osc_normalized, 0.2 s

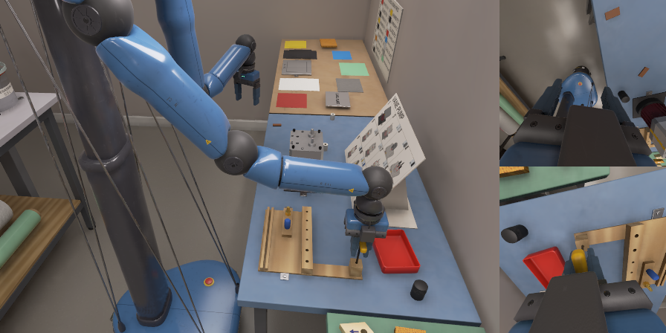R 610 -186 917, 0 0 -100, -100 2 0, 19. L 240 516 1003, 0 0 -100, 88 -47 0, 77. Base. Camera 413 -842 1650, -10 80 -59, 99 11 -3

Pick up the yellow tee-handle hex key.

[-0.004, 0.029, 0.187, 0.001, -0.003, 0.192, 0.99, 0.000, 0.000, 0.000, 0.000, 0.000, 0.000, -0.65, 0.000, 0.000, 0.000]
